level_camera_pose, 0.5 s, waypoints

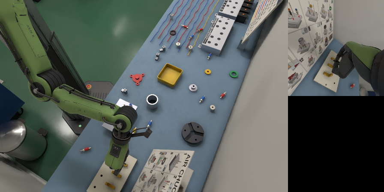R -125 797 147, 0 100 0, -44 0 -90, 1, tips 18 35 107, 19 57 108, 7 45 64, -10 42 58. Base. Camera 933, -5 88 48, 100 5 0
R469699287500600500456500410001t500500500i500500500m500500500r500500500 B500500500

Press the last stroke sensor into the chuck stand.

R453716295498600498439498421000t501504499i501496498
